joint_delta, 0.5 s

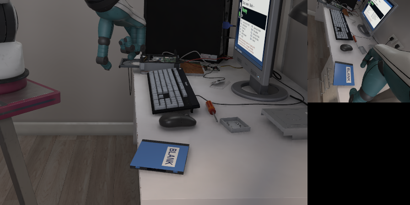R joints 102 18 3 113 40 65 -126, 309 -550 263, 1 0 -100, 100 8 1, 36, tips 16 11 116, 16 80 112, 6 44 75, -10 40 67. Camera -213 -1086 456, 71 61 -34, 66 -75 3

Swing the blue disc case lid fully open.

R484557520449492527474489t500508491i500496497m500500499r500500499
